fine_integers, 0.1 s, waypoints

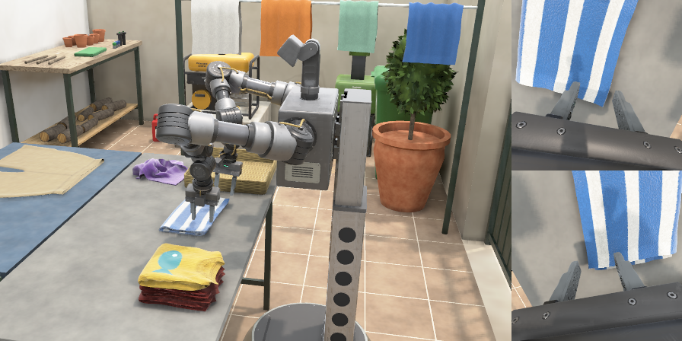R 366 -35 62, 10 12 -99, 100 -1 10, 52. L 385 202 61, 8 -18 -98, -100 -3 -7, 52. Base. Camera -111 1858 923, 17 -91 -37, -98 -19 1
36574,-3467,6213,-22022,-21990,-2440,5248,38453,20227,6144,21905,-21311,2778,5206,0,0,0

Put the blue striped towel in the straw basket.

36754,-2760,6848,-21695,-21797,-1379,5598,38167,19424,6738,21812,-21401,1528,5607,-15,0,1
